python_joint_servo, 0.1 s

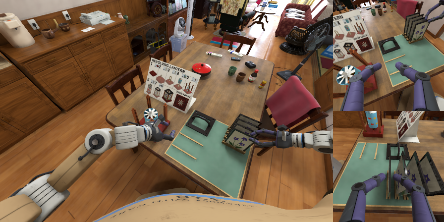R joints -6 64 -10 60 -53 35 102, 324 -500 908, 52 57 -64, 74 -68 -1, 16, tips 0 -15 146, 0 18 146. L joints 27 9 -49 101 -40 -49 130, 390 -75 1000, 42 -65 -63, -87 -48 -7, 31, tips 0 24 146, 0 -24 146. Torso joints 642. Base. Head -9 51. Camera 90 -16 1505, 62 -10 -78, -16 -99 0
right.servo_j([-0.101, 1.123, -0.178, 1.050, -0.934, 0.616, 1.785])
right.gripper.move(0.016)
right.move_thumb(0.000, -0.015, 0.146)
right.move_index(0.000, 0.018, 0.146)
left.servo_j([0.466, 0.151, -0.860, 1.765, -0.707, -0.854, 2.272])
left.gripper.move(0.031)
left.move_thumb(0.000, 0.024, 0.146)
left.move_index(0.000, -0.024, 0.146)
torso.move(0.642)
base.move(0.000, 0.000, 0.000)
head.move(-0.158, 0.891)

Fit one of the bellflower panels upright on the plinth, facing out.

right.servo_j([-0.070, 1.111, -0.210, 1.030, -0.929, 0.607, 1.776])
right.gripper.move(0.008)
right.move_thumb(0.000, -0.010, 0.146)
right.move_index(0.000, 0.014, 0.146)
head.move(-0.159, 0.892)
